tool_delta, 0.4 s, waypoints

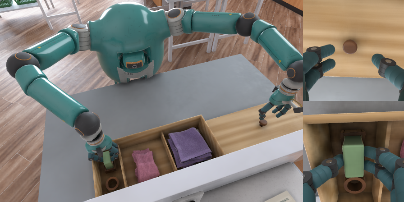R -213 692 315, 1 100 0, 95 -1 31, 23, tips 0 -20 145, 12 20 147, -12 20 146. L 462 657 471, 0 100 0, -96 0 -28, 53, tips 0 36 146, 12 -35 147, -12 -35 146. Base. Camera 767, -4 75 65, 100 5 0

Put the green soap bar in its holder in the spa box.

R500500501500500500508t500495500i500505500m500505500 L500500500500500500501t500500500i500500500m500499500 B500500500
